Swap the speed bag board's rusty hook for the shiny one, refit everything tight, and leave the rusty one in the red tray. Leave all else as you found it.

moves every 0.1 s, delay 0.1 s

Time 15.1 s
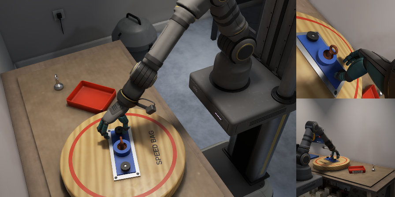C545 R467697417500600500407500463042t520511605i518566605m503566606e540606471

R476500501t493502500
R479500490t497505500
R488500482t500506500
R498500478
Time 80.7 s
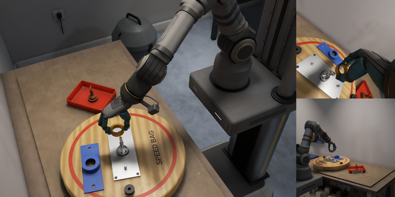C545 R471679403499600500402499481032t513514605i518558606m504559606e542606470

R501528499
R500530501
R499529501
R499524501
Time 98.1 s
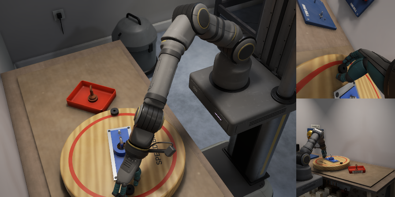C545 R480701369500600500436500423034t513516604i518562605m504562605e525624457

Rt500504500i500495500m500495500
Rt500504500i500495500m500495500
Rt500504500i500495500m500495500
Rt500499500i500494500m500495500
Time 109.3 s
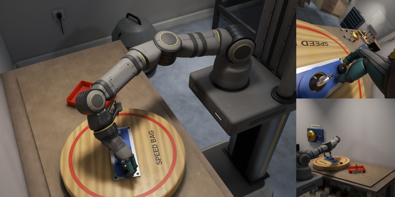C545 R476698386501600500565499424042t513512605i518566605m503566605e507653464

R500499501500511500500t500512500i500488500m500488500
R500499501500511500500t500511500i500492500m500492500
R500500500500512500500t500504500i500494500m500494500
R500500500500514500500t500504499i500496499m500499499
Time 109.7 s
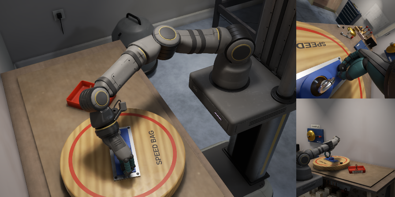C545 R476698386500600500556500417023t513521605i518557606m503556606e506651468

R500500500500519500500t502514496i499489497m500496498
R500500501499525500500t503524491i499484494m500494497
R500499501499537500500t503526490i499483494m501493497e505472529
R500499500500548500500t503527490i499481493m501492497
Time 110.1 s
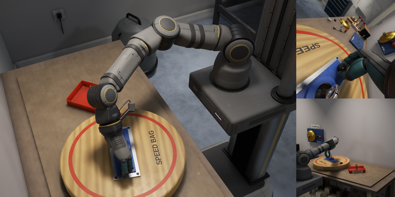C545 R476698386500600500533500406020t513522604i518555605m503554605e506646475

R501499500500554500500
R501500500500557500500
R501501500500558500500
R501500500499555500500
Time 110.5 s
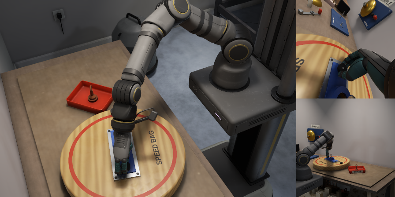C545 R476698386500600501469501405019t511522604i518555605m504553605e513629479

R500498500498538500500t507527490
R499498500498520500500
hold
R500499500
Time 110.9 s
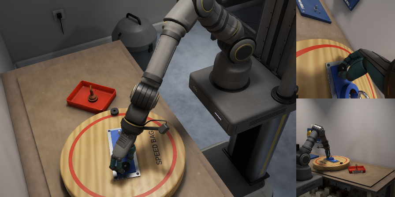C545 R476698386500600499432500427019t511522604i518555605m504553605e528615467

hold
R501499500501503500500
R501500500501518500500e514496484
R501500500501536500500
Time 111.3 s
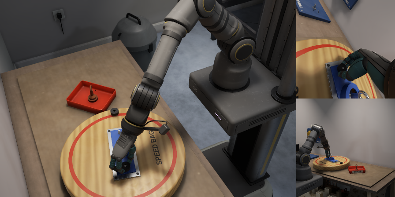C545 R476698386501600500430500429019t511522604i518555605m504553605e529615466

R500499500500549500500
R500499500500555501500t508526490
R500499500500556501500
R500499500500553501500
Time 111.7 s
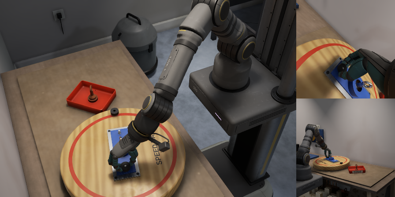C545 R476698386501600500403501477019t510522604i519554605m504554605e537614456

R500499500500538501500
Rt513526490i498483494
hold
Rt514525491i498485495
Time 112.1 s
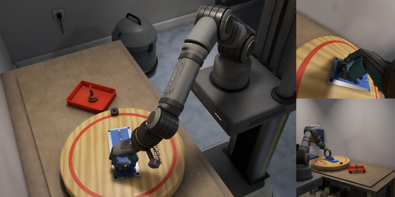C545 R476698386500600500402500518019t508522604i519553605m504556605e539619447

Rt514524491i498485494
Rt511518495i498489496m499492498
Rt504506499i499496499m500497499
Rt499500500i500501500m500501500
Rt500499500i500501500
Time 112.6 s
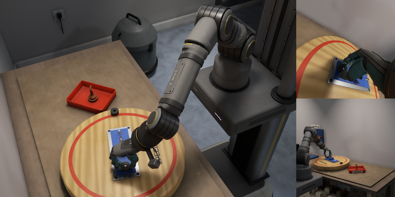C545 R476698386500600500402500518022t507521604i519555606m504557606e539620447

R500499502t501499500i500502500m500502500
Rt502498500i500502500m500502500
Rt502495500i500506500m500505500
Rt503493500i499511499m500508499
Rt503495500i498510499m500505499
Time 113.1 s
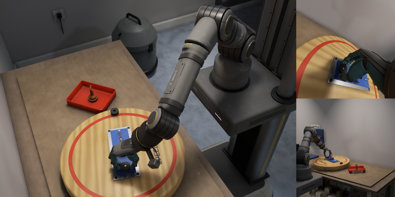C545 R476698386500600500402500519030t508517604i519559606m504561606e539620446

Rt503498500i499504500
R500499500
Rt502500500i500498500
R500500500500499500500
R500500501500491500500
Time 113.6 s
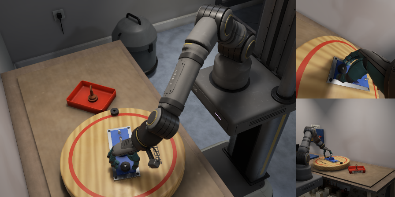C545 R476698386500600500402500519038t512514604i518565605m504565605e539620447

R499500501500479500500
R499499501500463500500
R499500501500450500500
R500500502500442499500e484487538
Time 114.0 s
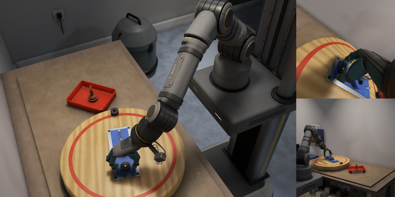C545 R476698386500600500401500489038t513514604i518564605m504565605e539617450

R500500502500440499500
R500500501499439500500
R499499500499439500500
R498497500498438500500e436550557
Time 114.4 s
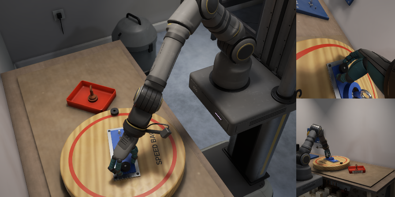C545 R477699386500600502441502419038t513514604i518564605m504564604e526617468

R497495500497438499500m499500501
R496495501497438499500
R497496502498442499500
R498499502498459499500
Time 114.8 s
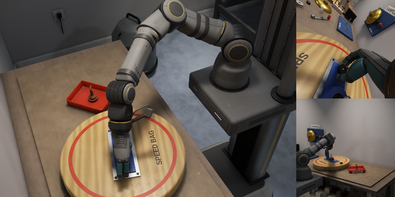C545 R476698386499600501511501401038t513514604i518564605m503565605e508639479

hold
hold
hold
hold
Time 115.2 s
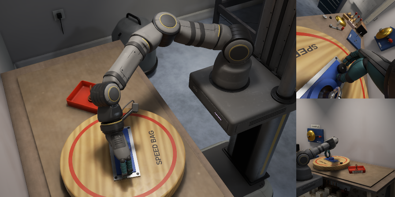C545 R476698386500600499529499404038t513514604i518564605m503564605e506644477

R500500501500504500500t500502500i500498500m500497500
R500500501500508500500t500508500i500492500m500491500
R500500501500510500500t500512500i500489500m500489500
R500499501500511500500t500504500i500498500m500499500
R500499500500512500500t501515496i499492498m501496498
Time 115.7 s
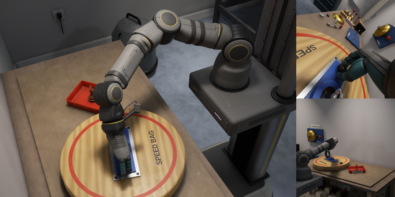C545 R476698386500600500522500402025t513520604i518558605m503557606e507643479

R500499500500514500500t503527490i499484494m501492496
R500499500500519500500t505534484i499478491m501489495
R500499499500526500500e512475503
R501499499501538500500t508534484i498478491m500488496
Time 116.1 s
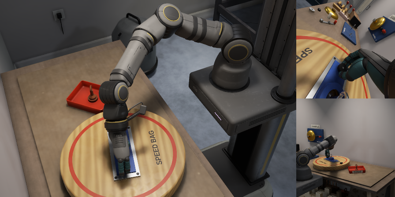C545 R476698386500600500505500400019t509523604i518556604m504555604e508638480

R501500499501550500500
R499501500500558500500t514534484i499479492
R497499502499558501500t518535483
R498497502499541500500t521533485i501481493
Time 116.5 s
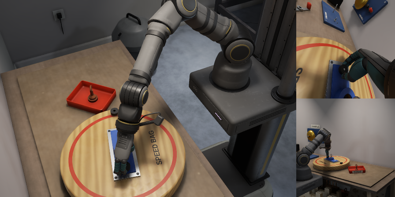C545 R477699386500600501453501412018t500524602i516554604m504555605e520621473

R498497502499522501500t523530487i497484494m500489496
Rt523527489i497486495m500489496
Rt524525491i497489496m500491496
Rt523522493i498491497m499492497
